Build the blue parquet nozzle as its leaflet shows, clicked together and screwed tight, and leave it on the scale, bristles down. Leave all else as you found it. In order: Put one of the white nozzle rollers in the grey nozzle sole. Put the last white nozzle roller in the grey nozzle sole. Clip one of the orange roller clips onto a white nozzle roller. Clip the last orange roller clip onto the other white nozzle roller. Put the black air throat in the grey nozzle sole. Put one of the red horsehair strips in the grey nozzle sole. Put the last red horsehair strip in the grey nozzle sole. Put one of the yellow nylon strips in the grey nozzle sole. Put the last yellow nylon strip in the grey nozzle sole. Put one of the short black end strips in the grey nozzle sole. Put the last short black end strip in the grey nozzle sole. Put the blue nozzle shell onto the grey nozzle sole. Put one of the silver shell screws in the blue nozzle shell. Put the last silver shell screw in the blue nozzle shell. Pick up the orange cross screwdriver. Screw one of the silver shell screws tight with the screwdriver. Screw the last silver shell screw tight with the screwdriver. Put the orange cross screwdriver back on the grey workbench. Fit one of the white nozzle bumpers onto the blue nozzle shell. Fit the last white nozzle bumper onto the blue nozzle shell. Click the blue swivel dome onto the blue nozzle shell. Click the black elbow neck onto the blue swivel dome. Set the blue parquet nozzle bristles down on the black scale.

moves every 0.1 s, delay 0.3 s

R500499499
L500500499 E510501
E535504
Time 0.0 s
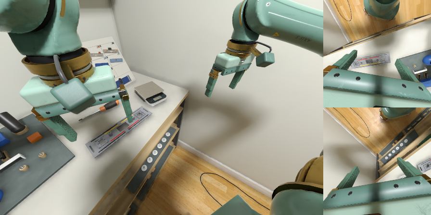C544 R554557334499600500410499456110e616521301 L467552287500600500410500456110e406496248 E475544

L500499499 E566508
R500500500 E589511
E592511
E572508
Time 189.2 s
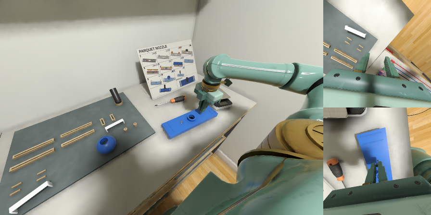C544 R549596345500600500549500413008e613538312 L380575241500600500451500413043e382523169 E463544

hold
hold
R500501499501500497500
R501503498503501495500
R500504498
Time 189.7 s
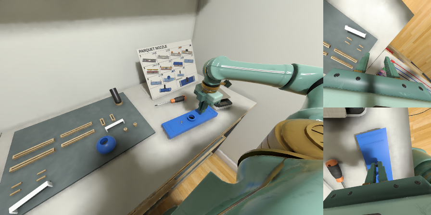C544 R549596345500600500549500413008e613539312 L380575241500600500451500413043e382523169 E463544

R500505499501500499500
R500505500
R501505500
R500505500
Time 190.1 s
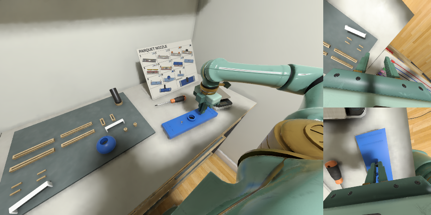C544 R549598345504600503548500412008e612539313 L380575241500600500451500413043e383523169 E463544

R500505499
R500504499
R501503500
hold
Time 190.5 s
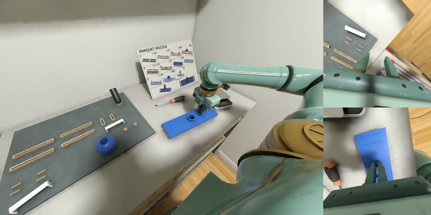C544 R549600345504600503548500413008e612539313 L380575241500600500451500413043e382523169 E463544

hold
hold
hold
hold
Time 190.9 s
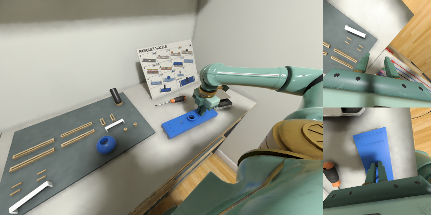C544 R549601345504600503549500413008e612539313 L380575241500600500451500413043e383523169 E463544

R500501499500500500510
R500501499500500500508
R500500500
hold
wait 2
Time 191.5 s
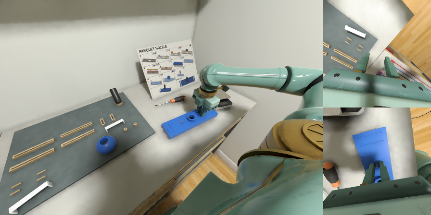C544 R549602345504600503549500413016e612539313 L380575241500600500451500413043e382523169 E463544

R499490503 L510495505500503500540
R496482509500501500500 L521491512501507499540
R487485526500503500500 L536492522501512498540
R478493543500505500500 L548497529502517497521
R473498553500507499500 L554500533503521496500
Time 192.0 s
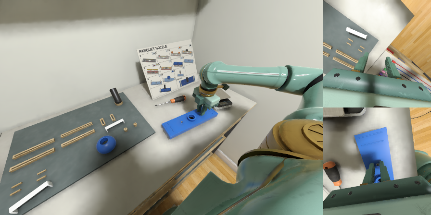C544 R548598347504600503548501412016e611539314 L384573244500600501447501415079e382521171 E463544

R473499554500508499500e460503533 L556500532503523496500
R475500549501507500500 L556499532504525496500
R479502542502506500500 L556500533505527496500
R485507531501504500500 L556500533506528495500
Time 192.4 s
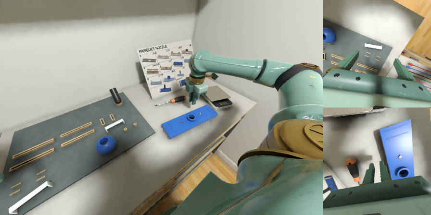C544 R537596366505600501540499408016e597541328 L405573257505600503426506434100e382516186 E463544

R490510521501502500500 L556499533507528495500
R495510510 L556499533508529496500
R499508503 L556500533508529497500
R501504500 L556501533509529497500
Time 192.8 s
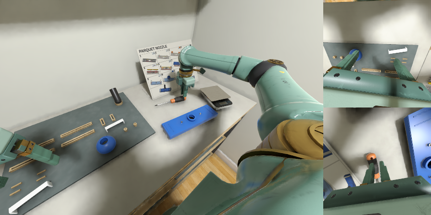C544 R530598380505600501534499406016e584543334 L428572272513599507406514468100e384515206 E463544

L556502533510530496500
L556503533510530497500
L556504534511528498500
L556505534511527498500
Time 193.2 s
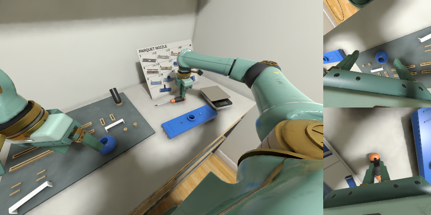C544 R530601381505600501534500406016e584543335 L451573286520597511403519513100e391519227 E463544

L555507533511527498500
L554511533511526498500
L554514533512524498500
L551519531512521499500
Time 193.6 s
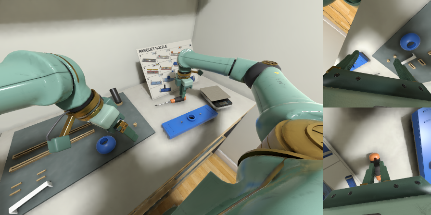C544 R530601381505600502534500406016e584543335 L474576301528595514417516553100e404527246 E463544

L547524528511519499500
L538528523509516500500
L527530517508513500500
L515528510506509500500
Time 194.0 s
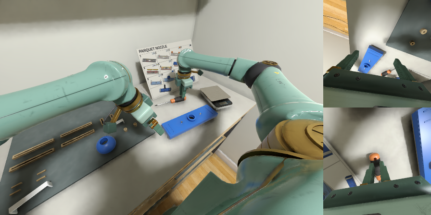C544 R530601381505600502534500406016e584543335 L495584314534592518438508578100e421539259 E463544

L506523505505506500500
L502514502
hold
hold
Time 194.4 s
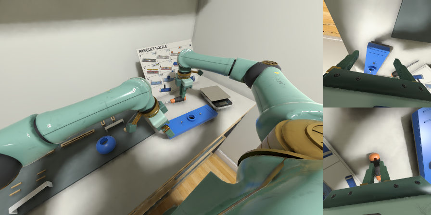C544 R530601381505600502534500406016e584543335 L503595319537591520451501587100e428548262 E463544

hold
hold
R500500499500500500534 L501507501
R500501500 L503515502
R499507502 L506519503
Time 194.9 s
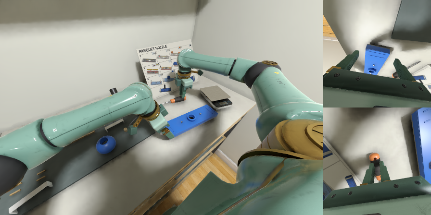C544 R530601381505600502534500406016e584543335 L503597319537591521451500587100e428550261 E463544

R497514504 L507520504
R498519503 L507518504
R499518501 L506515503
R501511500 L504508501
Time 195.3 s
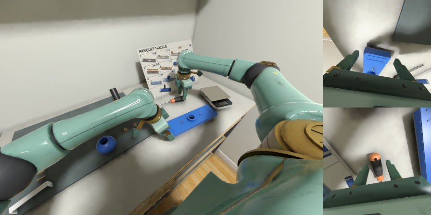C544 R529604382505600501534500406050e582545335 L505604321537591521451500587100e431554262 E463544

L502502500
R500500499
hold
hold
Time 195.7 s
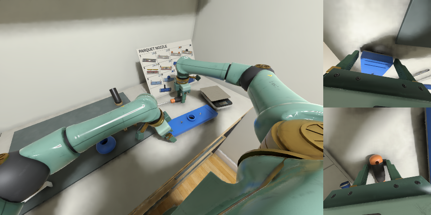C544 R529609382505600501534500406050e582547335 L507608322537591521451500587100e433557262 E463544

hold
R500499500501500500470 L500499499500500499469
hold
R500499499
hold
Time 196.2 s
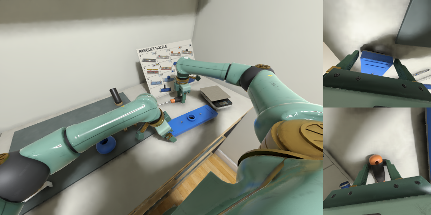C544 R529609382505600502534500406049e582547335 L507608322537591521451500587100e433557262 E463544

hold
hold
R501492504501496501508
R501486510503490502500
R499488516506482504500
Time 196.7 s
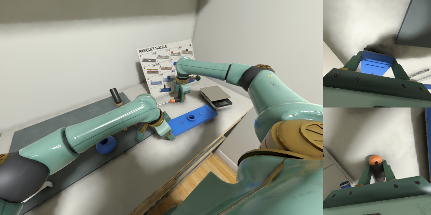C544 R529609382505600502534501406032e582547335 L507608322537590521451500587079e433557262 E463544

R497493520508476504500
R495494521510473503508
R491491519511473502500
R488488515512473502500
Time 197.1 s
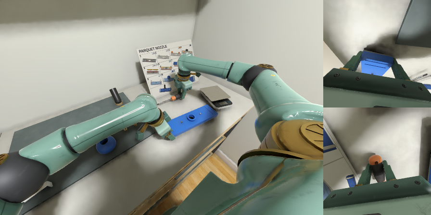C544 R528605389499599510555509417033e583546335 L507608322537590521451500587079e433557262 E463544

R486485512512473501500
R485483508513473499500e505496498
R483481503513473498500
R482479498514474498500
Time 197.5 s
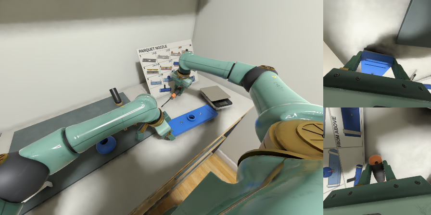C544 R524601395490596525582522448033e584547334 L507608322537590521451500587079e433557262 E463544

R481478494514475497500
R481478488515475496500
R481478484515476495500
R482478479515477494500
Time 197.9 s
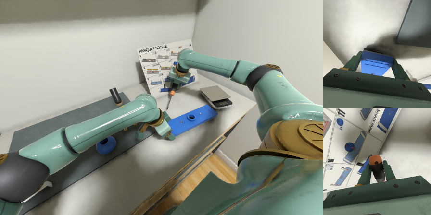C544 R516592395481590539596525488033e586545333 L507608322537590521451500587079e433557262 E463544

R482479474516477493500
R484481469517477492500
R487483465516479492500
R495490466511486495500
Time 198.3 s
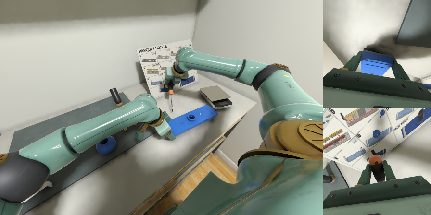C544 R509583387473581552595514527033e590544331 L507608322537590521451500587079e433557262 E463544

R503497471505493497500
R506498481499498498500
R505495489494500497500
R505491490489500495500
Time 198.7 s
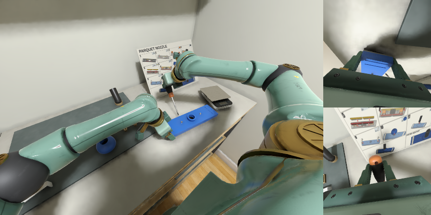C544 R506579373468574559588500548033e595543328 L507608322537590521451500587079e433557262 E463544

R507488487487500493500
R509486484486501492500
R509487483485501492500
R509488483485500492500
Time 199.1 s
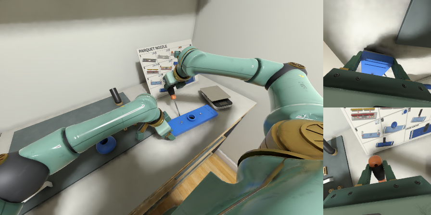C544 R509576368472583549587500549033e595541329 L507608322537590521451500587079e433557262 E463544

R510489482485500492500
R510490481485501492508
R510491481485501492500
R511492480485500492500
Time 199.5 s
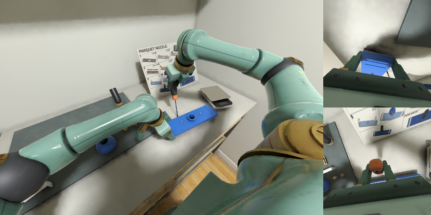C544 R513571361483594531587500549032e591538331 L507608322537590521451500587079e433557262 E463544

R511493480485500492500
R511495479485501492500
R510497480485501492500
R508501484488500493500
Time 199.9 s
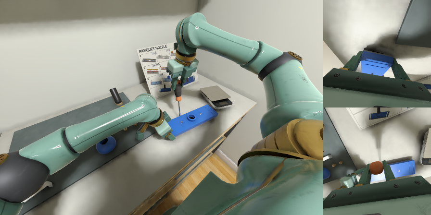C544 R517568353494599511587500549032e589535332 L507608322537590521451500587079e433557262 E463544

R506505488491500495500
R504508493
R502509497498500499500
R500508499
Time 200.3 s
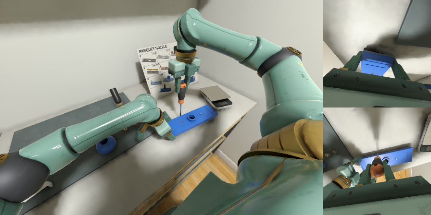C544 R521568347503600496587500549032e587533333 L507608322537590521452500587079e433557262 E463544

R500509499 L500500500
R500509500
hold
hold
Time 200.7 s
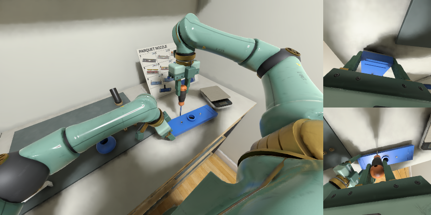C544 R521570346504600493587500549032e587534333 L507608322537590521451500587079e433557262 E463544

hold
R501504500499493501490e501498499
R501501500499486501500e502499499
R501492499499489501500
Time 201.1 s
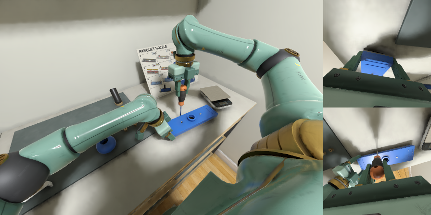C544 R521571346504600493587500549032e587534333 L507608322537590521451500587079e433557262 E463544

R500479499500495500500
R500467498500494500500
R501464495500488501500e498477498 Le500500500
R502472488501475503500e505475493 L500500500500499500500e500500500
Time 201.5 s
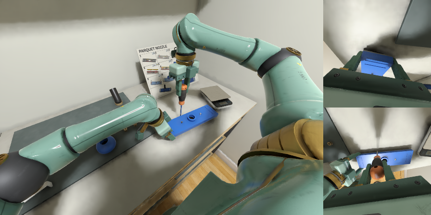C544 R521567345504600493580501560031e587532333 L507608322537590520452500588079e433557262 E463544

R503480481502463504500e510478490 Le500498500
R504489477502458503500e512486490
R504494476502460503500e511492491
R503498478501466502500e509498494
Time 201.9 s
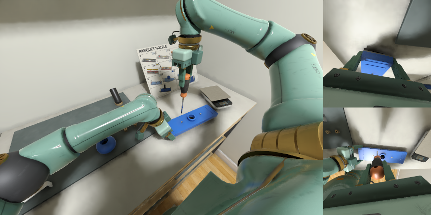C544 R522555341502600496554502584031e589523330 L507608322537590521451500587079e433557262 E463544

R502500482501474501500e507500496
R502501488501484501500e505501497
R501502493500492501500e504499497
R500502497500497500500
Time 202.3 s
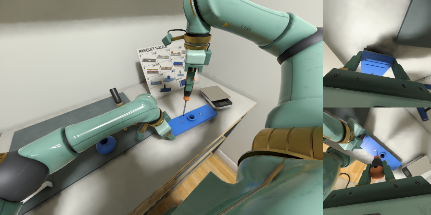C544 R524554332501600500507500600031e593521328 L507608322537590521451500587079e433556262 E463544

hold
hold
hold
hold
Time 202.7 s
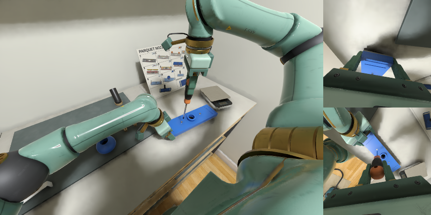C544 R524555330500600500500500600031e593521327 L507609322537590521451500587079e433557262 E463544

R498502499
R496506499500500499500
R496507499
R497506499
R499504499
R500504500
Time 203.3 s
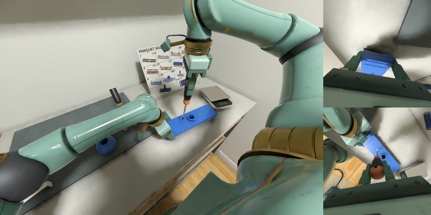C544 R523557330501600500500500600031e593521328 L507608322537590521451500587079e433557262 E463544

R500504500
R500504499500501500500
R500504499501510500500
R500504500501522500500
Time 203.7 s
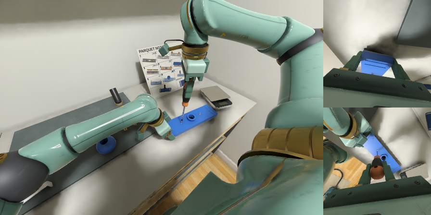C544 R522559330501600500500500600031e592522328 L507608322537590521451500587079e433557262 E463544

R501503501500538500500
R501504501500550500500
R501504501500556500500
R501504501500558500500e502493496
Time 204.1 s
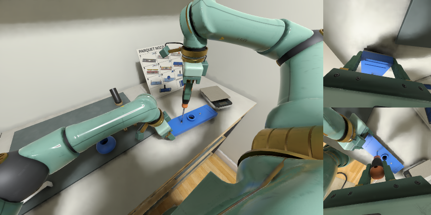C544 R522561331501600500522499598031e592522328 L507609322537590521451500587079e433557262 E463544

R501504500500558500500
R502504500500558500500
R502503499500558500500
R502503499500558500500e503503499
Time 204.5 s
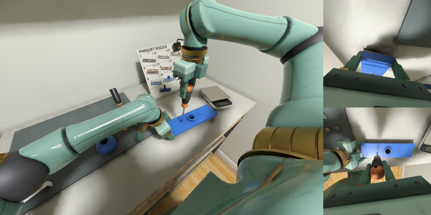C544 R522561331501600499586500551031e593519327 L507608322537590521451500587079e433557262 E463544

R502503499499557500500
R502503499499557500500e502505500
R501503498499558500500
R501503498499558501500e503505499
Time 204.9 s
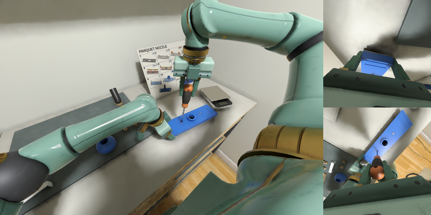C544 R523561331500600500595500470031e595518326 L507608322537590521451500587079e433557262 E463544

R501503498500558501500
R500503498500558501500e503505500
R500503498500558501500
R500503498500557501500e502504500
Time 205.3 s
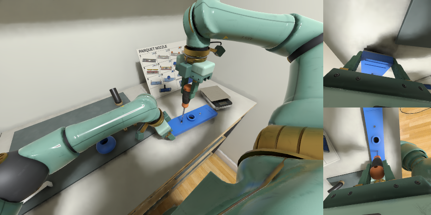C544 R524561331499600500541500409031e595519325 L507608322537590521451500587079e433556262 E463544

R500503498500557501500
R499503499500558501500e501504501
R499503499500558501500
R499503499501558501500
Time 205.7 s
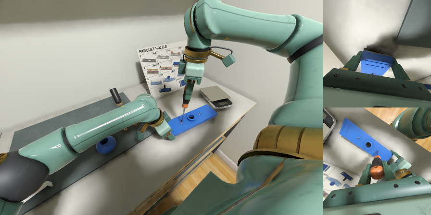C544 R524561330499600501460501408031e595519325 L507608322537590521451500587079e433556262 E463544

R499503499501558501500e500500500
R499503500501556501500
R499503500501545501500
R499503500501531501500
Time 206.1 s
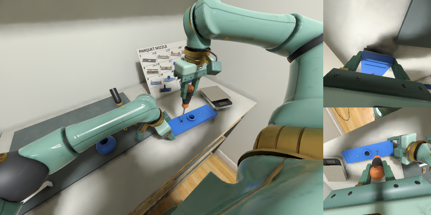C544 R523561330500600502405500470031e595518326 L507608322537590521451500587079e433557262 E463544

R500502500501516501500
R500502501500506501500
hold
hold
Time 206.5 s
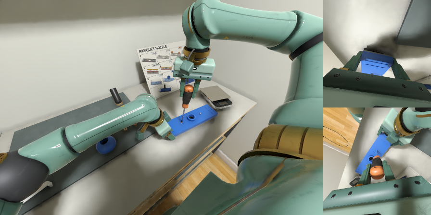C544 R523561330500600502404500526031e595517325 L507608322537590521451500587079e433556262 E463544

R500498500500498500500
R501494500500495501500
R501494500500488501500
R501496499500480500500
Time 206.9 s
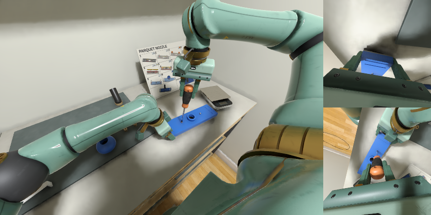C544 R523561330500600501404500529031e595517325 L507608322537590521451500587079e433556262 E463544

R501499499500466499500
R501499500500452499500
R501499500499445500500
R501499500499443500500
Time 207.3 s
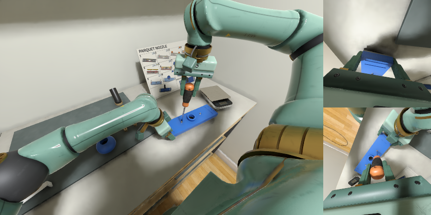C544 R523559330499600501401499512031e595517325 L507608322537590521451500587079e433556262 E463544

R501500501500443500500
R501500501500444500500
R500500501500444499500
R500499501500443499500
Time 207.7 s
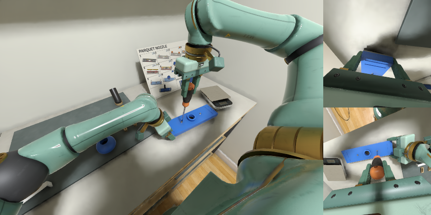C544 R524559330499600500427499432031e595521326 L507608322537590521451500587079e433556262 E463544

R500499501500443500500
R500499501500443500500
R499500500500443500500
R499500500500443500500
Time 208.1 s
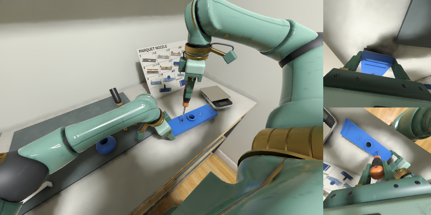C544 R524559330499600500501500400031e594524328 L507608322537590521451500587079e433556262 E463544

R499499500500443500500
R499499500500443500500
R498500500500443500500
R499500500500444500500
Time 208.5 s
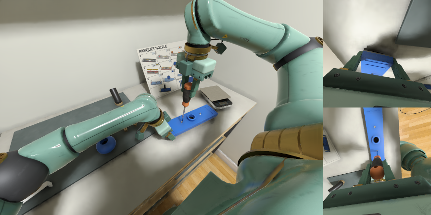C544 R524559331499600500575500434031e593527329 L507608322537590521451500587079e433556262 E463544

R499499499500444500500
R499499499500443499500e498499502
R499499498500443499500
R499499498500443500500e498499501
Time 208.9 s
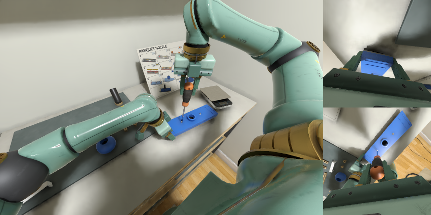C544 R523559331500600500599500511031e591530330 L507608322537590521451500587079e433556262 E463544

R499501498499443500500
R500501499499445500500e500501500
R500502499500456500500e501498499
R500502498500471500500
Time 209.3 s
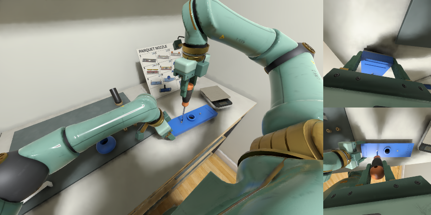C544 R523559331501600500558499581031e590529331 L507608322537590521451500587079e433556262 E463544

R500503499500494500500
R500502500500516500500
R501502501500537500500
R501502501501550500500
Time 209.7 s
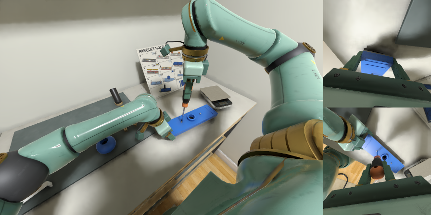C544 R522560330501600501507499600031e590530331 L507608322537590521451500587079e433556262 E463544

R501502501501556500500
R501501501501557500500
R501502501500557500500
R502502501500557500500
